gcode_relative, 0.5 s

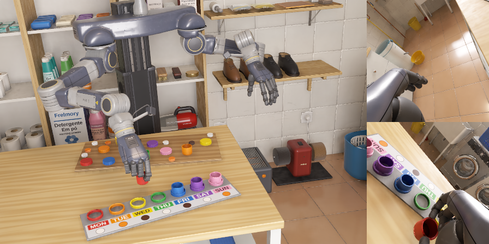R 648 -298 45, 0 0 -100, 100 0 0, 19, tips 17 23 107, 17 69 108, 6 45 63, -10 43 56, -22 42 51. L 463 278 112, 0 0 -100, -100 1 0, 96, tips 15 12 123, 21 -106 124, 4 -106 125, -13 -107 122, -28 -104 102. Base. Camera 1666 -649 691, -82 41 -40, 47 88 -7

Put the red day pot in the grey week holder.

T1 G91 G1 X32.4 Y-106.0 Z0.2 A0.1 B0.0 C-9.7 S3.4
